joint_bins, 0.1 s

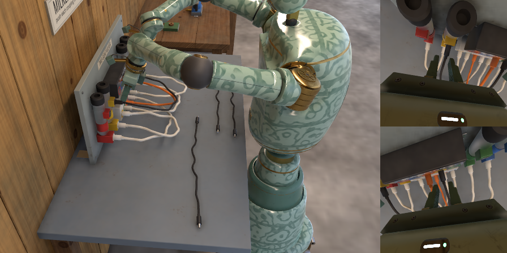R joints 115 20 -113 80 -112 81 -139, 612 -113 223, 36 -3 -93, -7 -100 0, 24. L joints 114 16 -111 75 -110 80 -144, 619 82 223, 35 -1 -94, 0 -100 0, 24. Torso joints 350. Base. Camera 339 1166 983, 3 -77 -64, -100 -5 1

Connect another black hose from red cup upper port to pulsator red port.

132 127 127 140 123 137 156 55 132 136 125 143 123 132 146 55 128 128 128 128
